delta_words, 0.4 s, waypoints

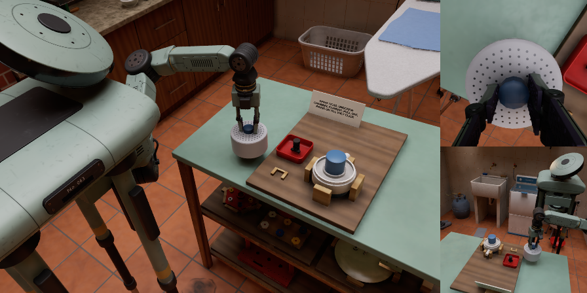R 17 735 932, 0 100 0, 99 0 -14, 34. Camera 1696, -7 66 75, 99 10 0

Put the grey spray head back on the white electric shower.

R right 62 up 71 near 45 ccw 8 close 14
